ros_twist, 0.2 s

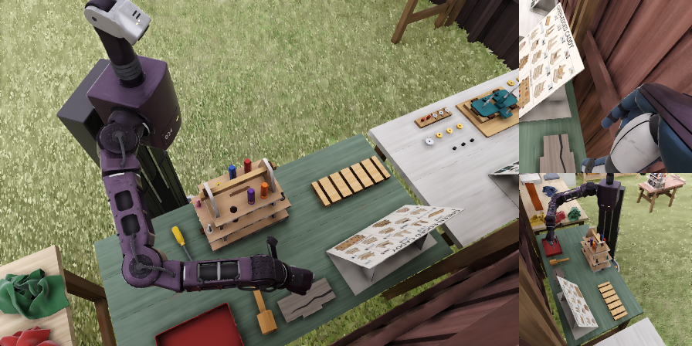R 598 -279 361, 1 22 -98, 100 6 2, 25, tips 13 13 105, 12 65 106, 5 37 62, -8 34 55, -18 33 50. Base. Camera 541 -513 1300, -13 48 -87, 96 29 1

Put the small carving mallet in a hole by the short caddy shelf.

twist: {linear: {x: 0.001, y: -0.002, z: -0.120}, angular: {x: 0.00, y: 0.00, z: 0.00}}
gripper: {position: 0.025}
thumb: {thumb_x: 0.000, thumb_y: 0.000, thumb_z: 0.000}
index: {index_x: 0.000, index_y: 0.000, index_z: 0.000}
middle: {middle_x: 0.000, middle_y: 0.000, middle_z: 0.000}
ring: {ring_x: 0.000, ring_y: 0.000, ring_z: 0.000}
little: {little_x: 0.000, little_y: 0.000, little_z: 0.000}
cmd_vel: {linear: {x: 0.000, y: 0.000}, angular: {z: 0.00}}
